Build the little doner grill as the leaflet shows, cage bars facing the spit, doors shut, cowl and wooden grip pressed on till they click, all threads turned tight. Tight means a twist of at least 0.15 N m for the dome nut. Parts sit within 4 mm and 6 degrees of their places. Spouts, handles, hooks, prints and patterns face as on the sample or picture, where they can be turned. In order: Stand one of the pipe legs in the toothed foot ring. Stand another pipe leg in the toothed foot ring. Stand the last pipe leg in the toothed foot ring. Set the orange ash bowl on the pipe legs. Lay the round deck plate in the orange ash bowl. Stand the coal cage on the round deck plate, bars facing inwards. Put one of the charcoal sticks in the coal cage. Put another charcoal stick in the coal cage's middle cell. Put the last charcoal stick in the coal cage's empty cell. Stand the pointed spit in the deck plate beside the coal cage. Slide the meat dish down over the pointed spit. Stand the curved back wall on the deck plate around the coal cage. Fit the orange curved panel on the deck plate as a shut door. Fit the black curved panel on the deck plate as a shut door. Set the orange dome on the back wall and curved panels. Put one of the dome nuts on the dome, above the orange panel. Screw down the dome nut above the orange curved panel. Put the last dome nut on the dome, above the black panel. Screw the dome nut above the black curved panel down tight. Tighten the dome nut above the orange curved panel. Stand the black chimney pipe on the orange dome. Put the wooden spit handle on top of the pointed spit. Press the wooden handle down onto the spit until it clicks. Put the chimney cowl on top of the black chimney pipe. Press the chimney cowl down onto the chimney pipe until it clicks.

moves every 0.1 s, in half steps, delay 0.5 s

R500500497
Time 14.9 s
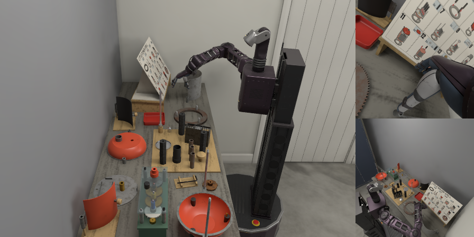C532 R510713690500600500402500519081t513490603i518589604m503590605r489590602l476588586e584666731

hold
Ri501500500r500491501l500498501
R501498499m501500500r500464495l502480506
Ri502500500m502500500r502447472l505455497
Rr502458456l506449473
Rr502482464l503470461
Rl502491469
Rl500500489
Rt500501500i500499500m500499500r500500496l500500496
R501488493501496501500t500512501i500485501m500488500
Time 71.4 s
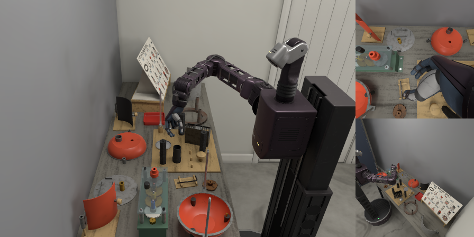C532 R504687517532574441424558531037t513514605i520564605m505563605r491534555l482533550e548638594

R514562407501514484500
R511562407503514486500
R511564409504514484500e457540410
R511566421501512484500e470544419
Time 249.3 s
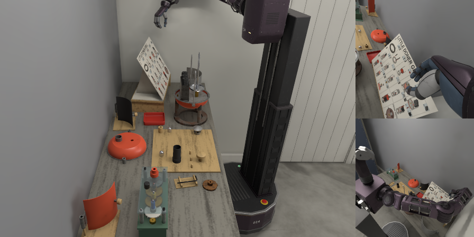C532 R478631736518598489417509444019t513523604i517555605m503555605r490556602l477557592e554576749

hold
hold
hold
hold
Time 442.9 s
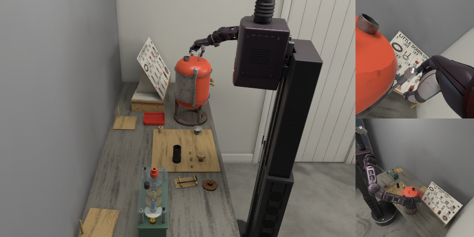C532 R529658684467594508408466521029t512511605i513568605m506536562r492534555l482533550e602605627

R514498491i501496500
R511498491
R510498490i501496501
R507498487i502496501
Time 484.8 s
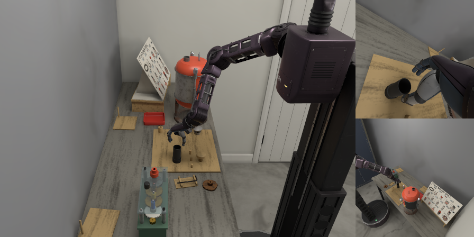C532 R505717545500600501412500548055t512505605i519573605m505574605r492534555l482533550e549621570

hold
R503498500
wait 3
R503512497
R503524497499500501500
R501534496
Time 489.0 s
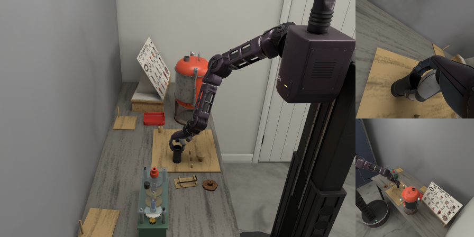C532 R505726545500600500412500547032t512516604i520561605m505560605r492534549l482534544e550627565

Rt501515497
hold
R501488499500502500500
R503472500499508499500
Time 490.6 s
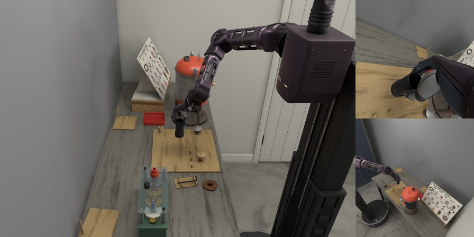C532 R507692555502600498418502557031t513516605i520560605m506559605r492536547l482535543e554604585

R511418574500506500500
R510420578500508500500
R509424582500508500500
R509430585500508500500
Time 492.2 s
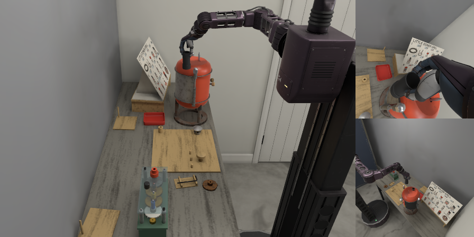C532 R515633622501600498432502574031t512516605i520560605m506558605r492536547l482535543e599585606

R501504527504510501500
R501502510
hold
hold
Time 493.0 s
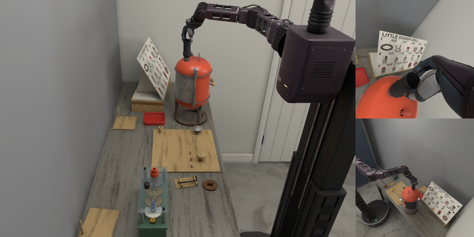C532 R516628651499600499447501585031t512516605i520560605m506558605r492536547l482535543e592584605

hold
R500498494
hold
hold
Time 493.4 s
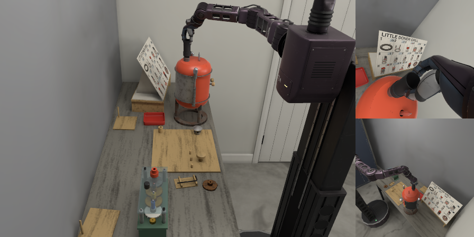C532 R516628651499600499447500585031t512516605i520560605m506558605r492536547l482535543e592584605

hold
R501498496499500501500
R503498497
R504500499500500503500
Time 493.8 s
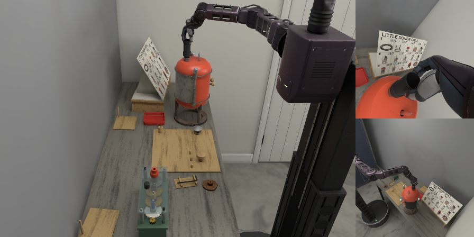C532 R516628651499600499447500585031t512516605i520560605m506558605r492536547l482535543e592584605

R504500499500500503500
R503500497499500504500
R501500496499500504500t503515497m499495499r500501500
R501502496
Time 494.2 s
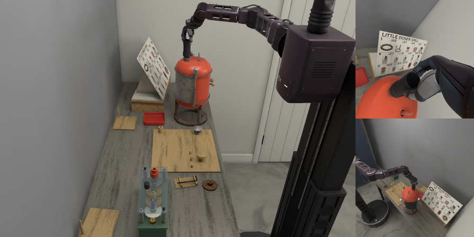C532 R516628651499600499447500585031t512516605i520560605m506558605r492536547l482535543e592584605

R503506497500500503500
R503508497
R501508496
R501508496
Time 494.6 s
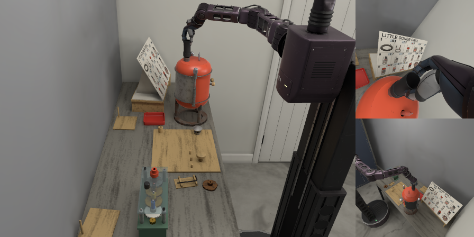C532 R516629651497600498447500585031t512516605i520560605m506558605r492536547l482535543e593584605

R501508496t500515497i499491498m500496498
hold
R500500497
hold
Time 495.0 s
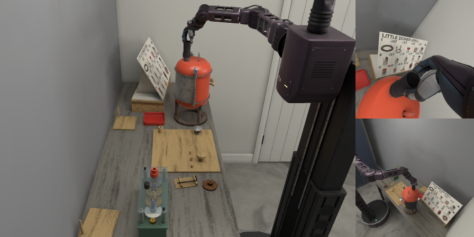C532 R517630651495600498447499585031t514516605i520561605m505558605r492536547l482535543e594585605

hold
R501504496
R501510499
R501512499
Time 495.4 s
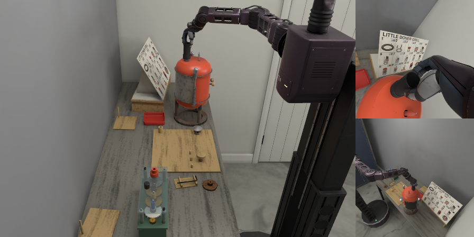C532 R517632651495600498447499585031t513516604i520561605m505558605r492536547l482535543e594585605

R501512499499500501500
R500512497
R501510499
hold
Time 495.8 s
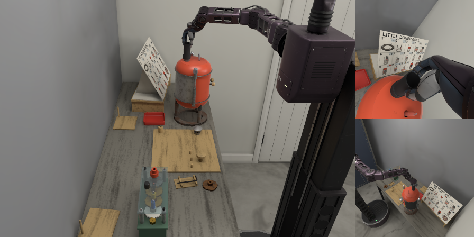C532 R517633651495600498447499585030t512516604i520561605m505558605r492536547l482535543e594585605

hold
hold
Rt501511498i499493499m500497500
Rt500504500i500498500m500499500
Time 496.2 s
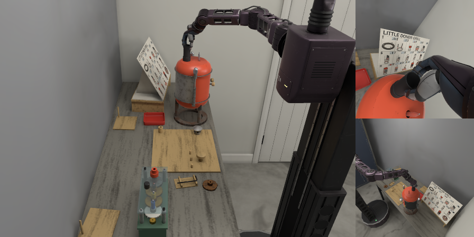C532 R517636652494600497447499585030t512516604i520561605m505558605r492536547l482535543e594585605

Rt500499500i500501500m500501500
Rt500497500i500503500m500503500
R503500497t500495500i500505500m500505500
Rt500488500i500512500m500514501r500498502l500500502
R501496496t500491500r500499502l500499503
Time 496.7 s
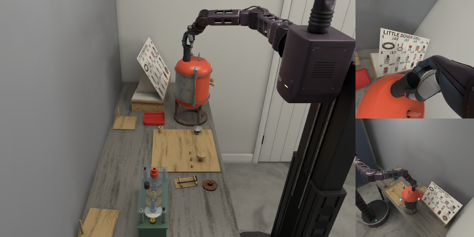C532 R517636651494600497447499585031t512516604i520561605m504558605r492536547l482535543e594585605

Rt501495500i499506500m501508500r500498505l501498505
Rt501500500r500499504l500499503
Rl500500503
Rm500501500r500500502l500500501
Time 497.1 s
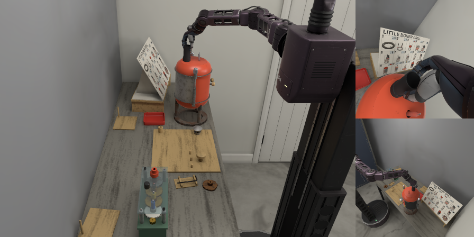C532 R517637652494600497447499585040t512511605i521565605m505562605r492536547l482535543e594585605

R500494497t500497500i500503500m500504500l500500501
R500484497r500500502l500500501
R500470497
R501456496r500500502
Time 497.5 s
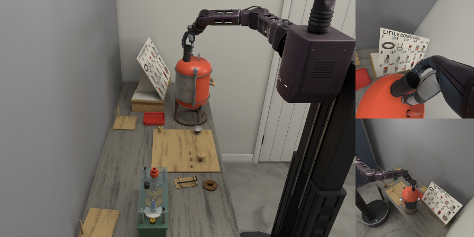C532 R517636652494600497447499585056t513505605i520573606m505573605r492534552l482533548e594585605

R503448489500498500500l501499501
R504450476501496499500
R507468453501490496500
R510492422501482496500
R514514401503478494500
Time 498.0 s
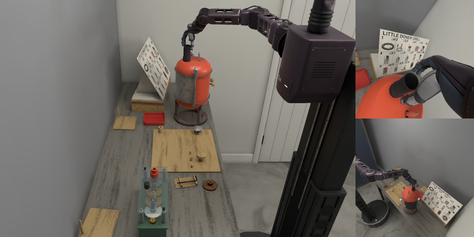C532 R517633652494600497447499585061t513502605i520576606m505577605r492534554l482533549e594585605

R517530392503478494500
R515544394503480494500
R515554397500482494500
R514562401499482496500
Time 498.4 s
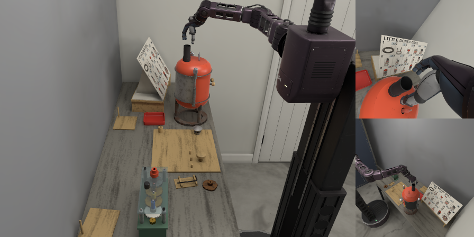C532 R518625647495600498445499583062t513502605i520576606m505577605r492534556l482532550e597584606

R513568405500484497500
R513570408501486499500
R514572409500488497500
R514574412500490497500
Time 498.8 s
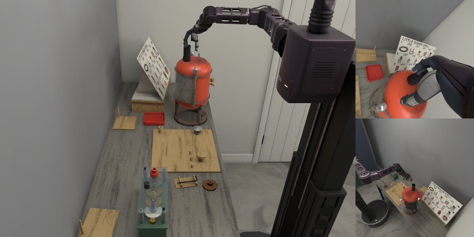C532 R521630628499600500433499574062t513502605i520576606m505577605r492534556l482532550e605585606

R514578412500490497500
R513580414500490500500
R513580417500492500500
R513582419500492500500
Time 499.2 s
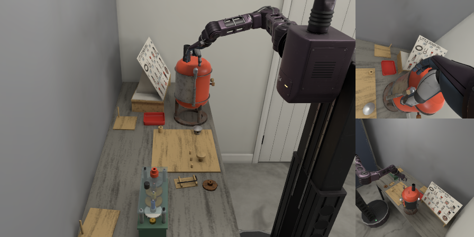C532 R524643609501600501425500566062t513502605i520576606m505577605r492534556l482532550e606584606

R514584421500494500500
R513584425500494500500e418532480
R513586425500494500500e411540471
R510586431e415544466
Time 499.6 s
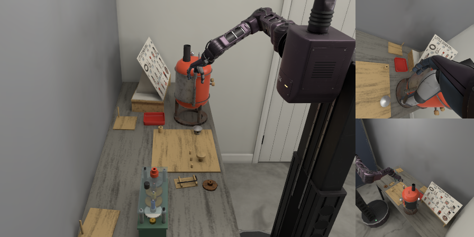C532 R526658592502600502421501561062t513502605i520576606m505577605r492534556l482532550e599586606

R513592431499496499500e422560456
R513592434e431566451
R513594436499496501500e443574446
R513596439e453578442
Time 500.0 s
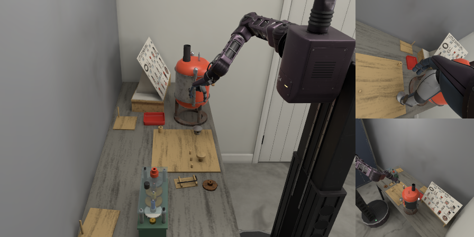C532 R529676576502600502418501557062t513502605i520576606m505577605r492534556l482532550e584592603

R513598442499496501500
R510592448499496501500e489580446
R510588453499494501500
R508572466499494501500
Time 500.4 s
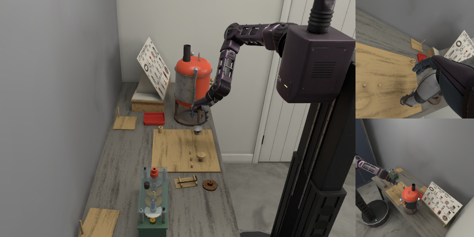C532 R531694562502600502416501555062t513502605i520576606m505577605r492534556l482532550e567604594

R506552477499492501500
R503530489499492501500
hold
R501502499
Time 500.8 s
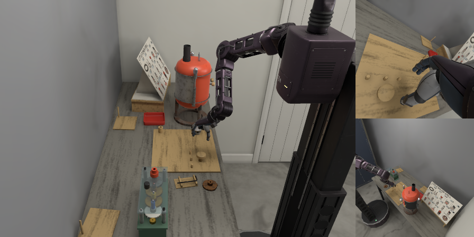C532 R534714551501600501415501552062t513502605i520576606m505577605r492534556l482532550e560620582

hold
hold
R500498497
R500500497
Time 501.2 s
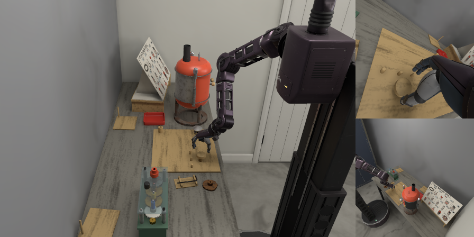C532 R535726546500600500412500548062t513502605i520576606m505577605r492534556l482532550e561629576

R500510500
R501520501
R503528500
R501532499
R501528499501500501500
R501522499
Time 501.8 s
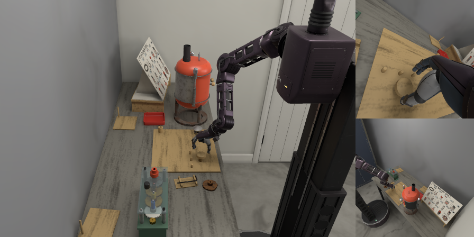C532 R535726546500600500412500548062t513502605i520576606m505577605r492534556l482532550e561629576

R501512499
hold
hold
hold
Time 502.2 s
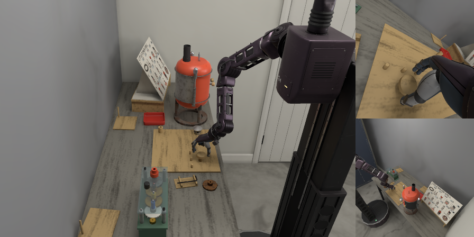C532 R535732546500600500412500547062t513502605i520576606m505577605r492534556l482532550e562633573

hold
hold
R500500500
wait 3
Rt500504500i500496500m500495500
hold
Ri500496500m500495500
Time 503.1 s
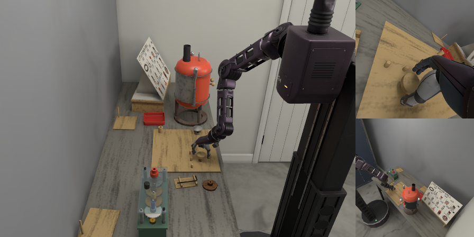C532 R535734546500600500412500547062t513502605i520576606m505577605r492534556l482532550e563635571

Rt500503500i500496500m500495500
Rt500504500i500496500m500495500
Ri500496500m500495500
Rt500504500i500495500m500495500
Rt500503500i500495500m500495500
Rt500504500i500495500m500495500
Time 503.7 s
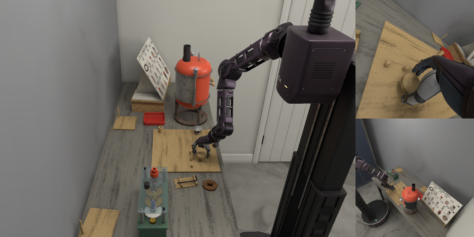C532 R535734546500600500412500547054t513505605i520572606m505572605r492534556l482532550e563635571

Rt500499500i500494500m500499500
Rt500504499i500498499m500499499
Rt500511499i500497499m500496499r500500498l500501498
Rt501518498i499495499m500493498l500500498
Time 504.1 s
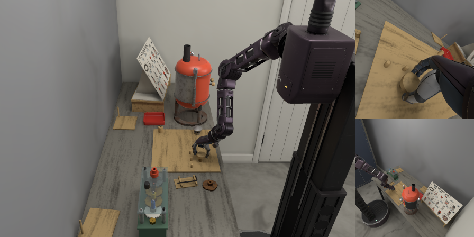C532 R535734546500600500412500547045t513509605i520567606m505566605r492534556l482532550e563635571

Rt501516498i499493499r500500497l501500498
Rt501516498i499491499m500491498l501500498
Rr500500498
Rr500500498l500500498
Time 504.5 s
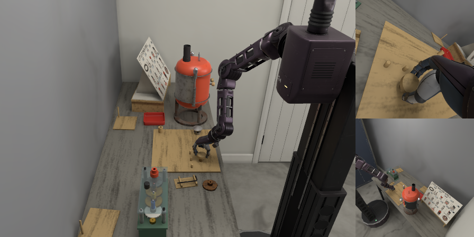C532 R535734546500600500412500547042t513509604i520564605m505563605r492534556l482532550e563635571

hold
Rr500500498l500500498
R501498499
R501488499r500500498l500501498e493488504
R501478499
R499474499
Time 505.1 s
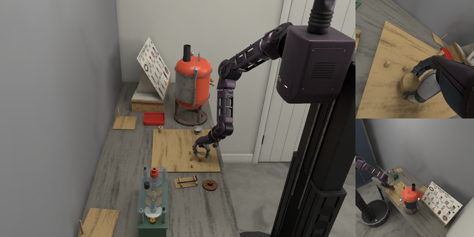C532 R535734546500600500412500547039t513511605i520563605m505563605r492534551l483533546e563635571

R501478499r499501499l500501499
R501486499
hold
R500498497
Rr500501499
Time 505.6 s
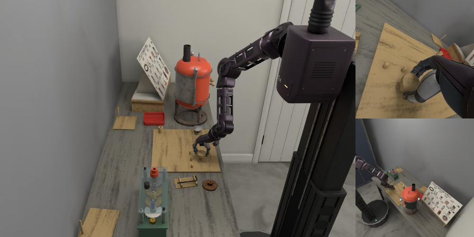C532 R535732546500600500412499547039t513511605i520563605m505563605r492534549l482534544e562633572

hold
R500490500499502499500
R501476504496504496500
R507454513493506493500
R514432525493506490500e509440557
R517418540491504492500e519426566
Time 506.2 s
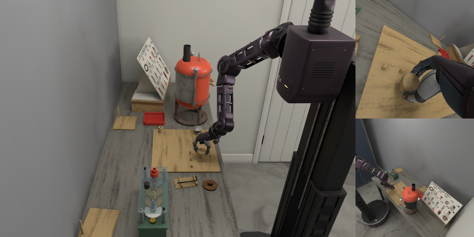C532 R535729546500600500412500547039t513511605i520563605m505563605r491535548l482535543e562631574

R521410549493502493500e534416573
R520408557494502494500e550416572
R520410559496502496500e562416568
R519410564497502497500e572416561
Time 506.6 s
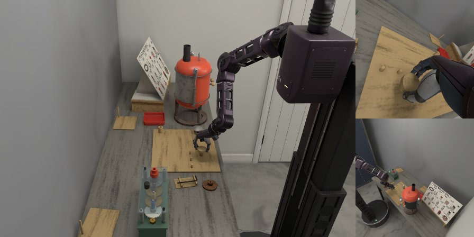C532 R535725547502600497413503550039t513511605i520563605m505563605r491535547l482535543e562627578

R516414566499502499500
R511416571499504499500t502516498r500501499
R510418572500506500500
R507420575500506500500
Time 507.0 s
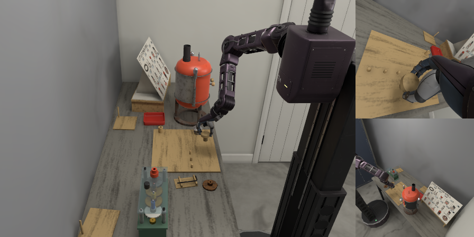C532 R539707557507599493415510551039t513511605i520563605m505563605r491535547l482535543e568612592

R504422575503506500500
R502422578503508500500
R499424578501510501500
R497426579501510501500e571472494
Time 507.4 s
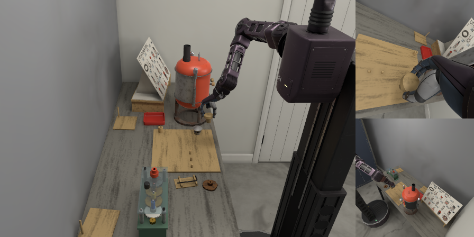C532 R542690571509599491416512553039t513511605i520563605m505563605r491535547l482535543e584595603

R496428581504510501500e561478493
R493428583504512501500
R490430583504514501500
R489432585504514501500
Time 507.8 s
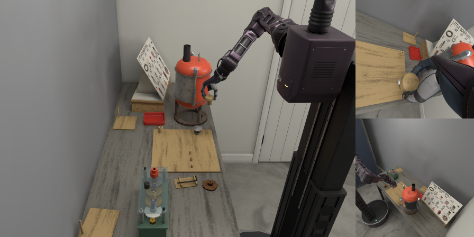C532 R544673587508599491419512557039t514511605i520563605m505562605r492536547l482535543e604585606

R487434583504514501500
R485436586506516503500
R483436588506518503500
R480440588506518503500
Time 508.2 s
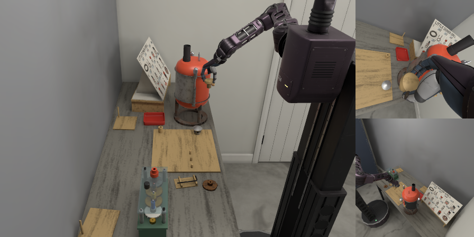C532 R543659603506599492423510563039t514511605i520563605m505562605r492536547l482535543e616580605

R479442589506518503500
R476448586508518503500t500516498e465514507
R476454581508518503500e462518507
R479468564507516501500
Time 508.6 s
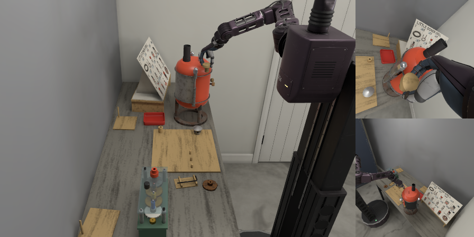C532 R540645621504600494430507571039t514511605i520563605m505562605r492536547l482535543e619577604

R483480548506514503500
R490494527504508501500
hold
hold
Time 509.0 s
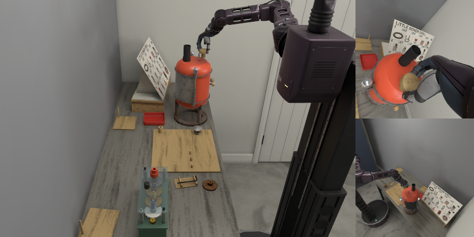C532 R536633640502600497439503579039t514511605i520563605m505562605r492536547l482535543e615577605

R500498497
R500498497
hold
R500504497
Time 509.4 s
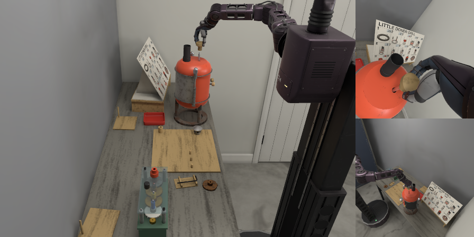C532 R533629651500600500447500585039t513511605i520563605m505562605r492536547l482535543e609579606

R500508497501500499500
R499510499
R499510499
R500510497
R500510497
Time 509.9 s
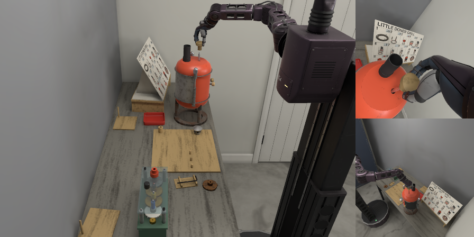C532 R533629652500600500447500585039t513511605i520563605m505562605r492536547l482535543e609580606

R500510497
R500510497
R500510497
R500510497
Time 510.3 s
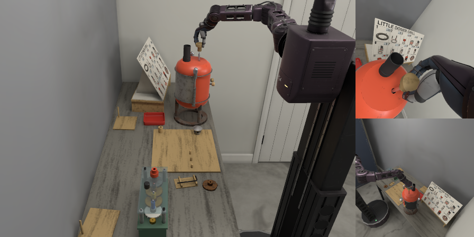C532 R533631652501600501447499585039t513511605i520563605m505562605r492536547l482535543e608580606

R500510497
R499510496
R499510496
R500510497
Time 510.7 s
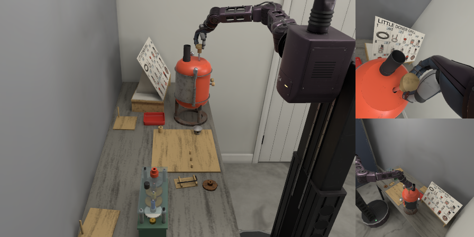C532 R533633652501600501447500585039t513511605i520563605m505562605r492536547l482535543e608580606

R500510497
R500510497
hold
R500502497
